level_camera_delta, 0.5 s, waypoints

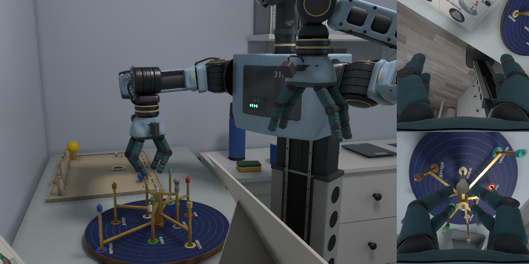R -127 289 930, 0 100 0, 85 0 53, 27, tips 19 -22 131, 19 22 131, -19 22 131, -19 -22 131. L 205 142 698, 0 100 0, -70 0 71, 112, tips 19 66 131, 19 -66 131, -19 -66 131, -19 66 131. Base. Camera 448, 0 21 98, 100 0 0

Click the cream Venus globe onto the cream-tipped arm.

R499491500501500500499t500500500i500500500m500500500r500499500 L500500500 B500500500
